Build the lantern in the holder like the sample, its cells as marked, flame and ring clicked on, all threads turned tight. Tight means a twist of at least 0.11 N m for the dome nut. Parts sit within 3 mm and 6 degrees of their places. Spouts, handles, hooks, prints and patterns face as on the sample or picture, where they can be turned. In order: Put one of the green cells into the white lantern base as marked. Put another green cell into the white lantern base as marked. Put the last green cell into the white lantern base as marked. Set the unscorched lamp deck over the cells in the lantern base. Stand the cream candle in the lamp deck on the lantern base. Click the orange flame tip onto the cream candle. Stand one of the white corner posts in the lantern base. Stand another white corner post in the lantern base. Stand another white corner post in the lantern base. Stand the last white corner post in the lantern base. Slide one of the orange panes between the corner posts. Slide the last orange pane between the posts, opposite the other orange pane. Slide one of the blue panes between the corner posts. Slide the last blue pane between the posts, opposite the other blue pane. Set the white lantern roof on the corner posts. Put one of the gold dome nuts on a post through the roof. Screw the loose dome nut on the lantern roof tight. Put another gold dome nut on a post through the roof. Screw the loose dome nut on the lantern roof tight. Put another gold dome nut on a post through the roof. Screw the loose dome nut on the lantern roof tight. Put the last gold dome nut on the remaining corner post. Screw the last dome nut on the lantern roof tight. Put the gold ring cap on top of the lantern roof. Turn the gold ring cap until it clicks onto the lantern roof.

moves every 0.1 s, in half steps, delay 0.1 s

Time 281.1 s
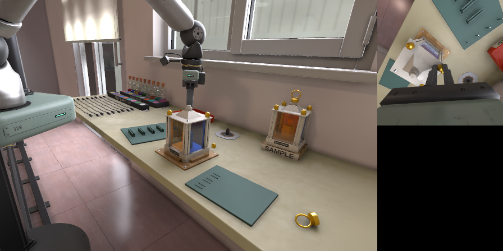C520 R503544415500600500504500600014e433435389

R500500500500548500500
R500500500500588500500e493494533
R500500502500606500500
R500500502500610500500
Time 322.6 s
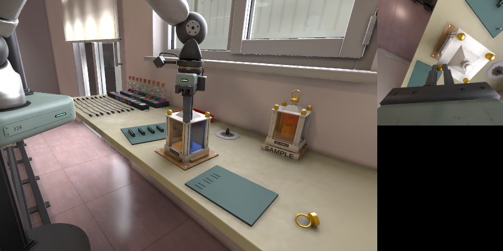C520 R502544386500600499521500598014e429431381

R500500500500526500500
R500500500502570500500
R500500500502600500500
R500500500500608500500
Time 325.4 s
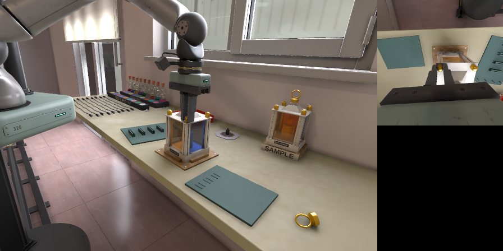C520 R502544386500600500435500576015e433448430

R500500500500584500500
R500500500500540500500
R500500500500512500500
hold
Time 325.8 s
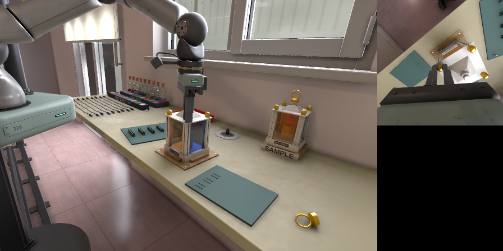C520 R502544386500600500479500598014e433452434

hold
R500500500500500500510
R500500500500500500506e501508506
Re501508506
hold
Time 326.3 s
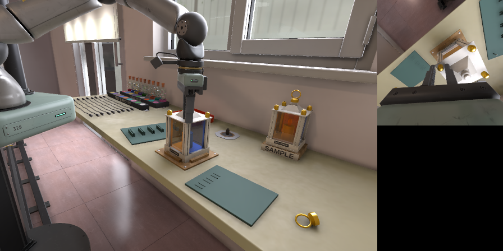C520 R502544386500600500479500598020e433452435

hold
hold
R500474500
R503452495500502498524
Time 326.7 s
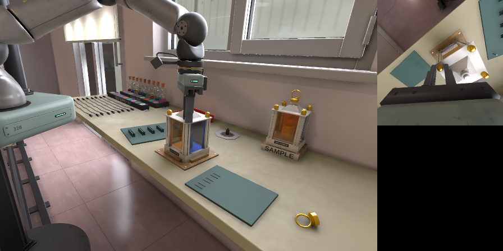C520 R502542386500600500479500598020e433452435

R525462478500502488500
R550490458501504480500
R568516441502506471500
R579532434503506465500
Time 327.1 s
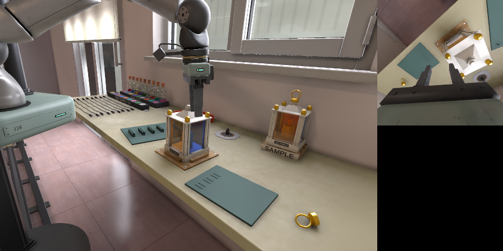C520 R512539378514599500482502598044e435450429

R582538429503506463500e541524447
R584540429502506461500e540528445
R585540431502506461500e539528438
R582538429502506461500e540530429
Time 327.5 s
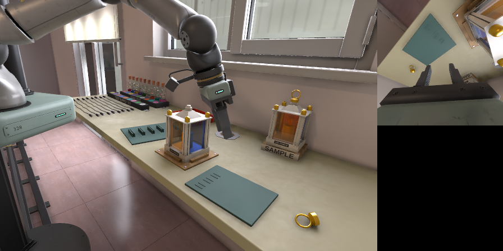C520 R528546365538593501487504599044e442454420

R582538429505506463500e539538425
R582538429505506463500e537544422
R582538429504504461500e535554420
R582536429504504461500e533566420
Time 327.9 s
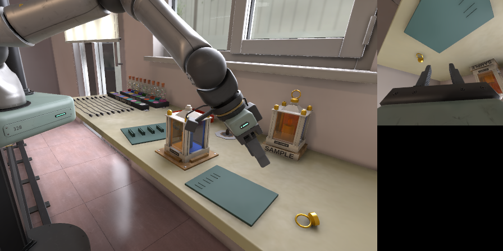C520 R548555347564577502493503600044e453466399

R580536427504506461500e531578421
R577536432507504463500e525588421
R564540442505502469500e518590429
R548542458502502475500e510580446
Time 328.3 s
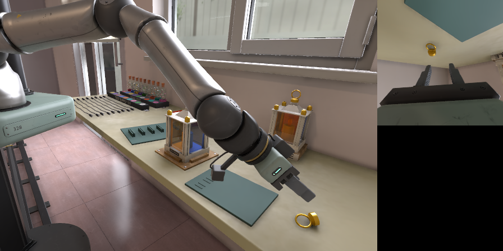C520 R563562334580560503496501600044e457479386

R525526478502502486500
hold
R502500502
hold
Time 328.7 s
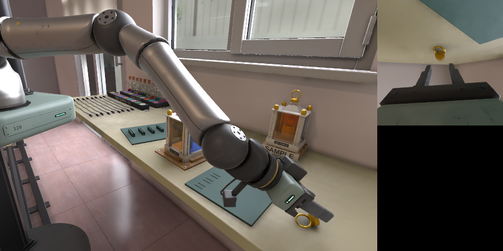C520 R568567330585553503497500600044e458490379

R500504500
R500518500500504500500
R502534502500506500500
R502536502
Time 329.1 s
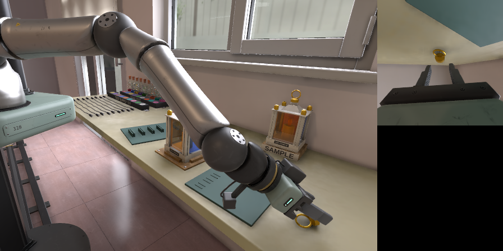C520 R568570330585553501499500600044e458491379

R500528500
R500514500
hold
hold
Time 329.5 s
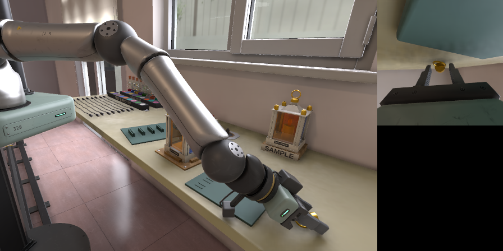C520 R568574330585552500500500600044e459495378

R500500500500500500460
R500500500500500500460
R500500500500500500460
R500500500500500500490
R500500500500500500490
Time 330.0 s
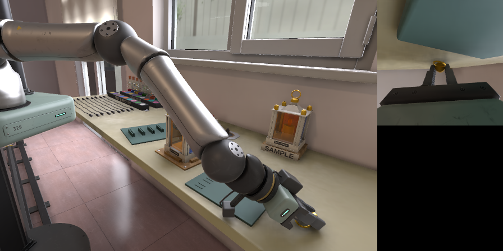C520 R568574330585552500500500600023e459495378

R500500500500500500490
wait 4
R500476500
R498450502496500503500e499462520
R485438518485498508500
R469444537472494516500
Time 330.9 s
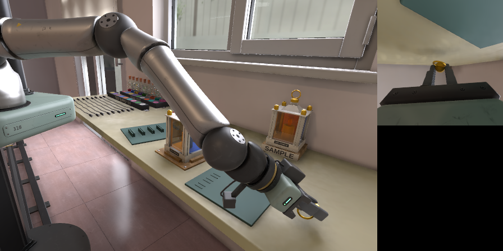C520 R568567330584554499500502600023e459491380

R455452551461490524500
R446462561454488529500
R441466565450486534500e472440609
R439466568451484536500e467450606
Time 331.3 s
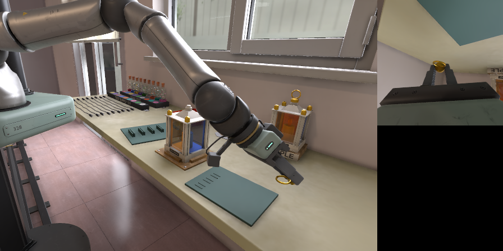C520 R557557342574566487489531594023e456475398

R439466566453482537500e463458601
R439466566453482539500e459478605
R441466565456482541500e456504614
R441464565458482541500e455524616
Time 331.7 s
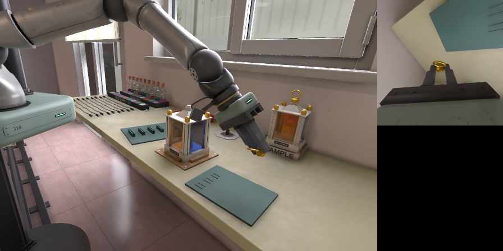C520 R543549358554578469461556573023e445467427

R439464564458480543500e454534608
R437462566460480544500
R437462564462480546500
R439460564463480548500
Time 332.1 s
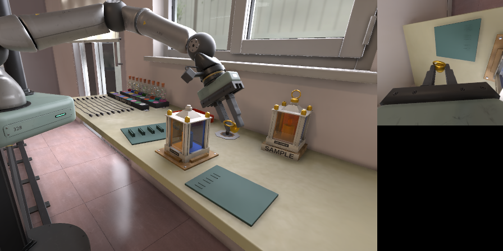C520 R531541371537581454436558550023e437471444

R439460566465480550500
R439460568467482551500
R439460566470482553500
R439460566472482553500e465518538
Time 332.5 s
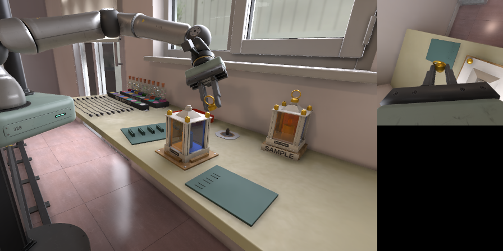C520 R516531387513576436409536523023e425476459

R439462566473482553500e467514533
R445470563477484552500e474514526
R460500546484490539500e485522518
R476532526489496524500
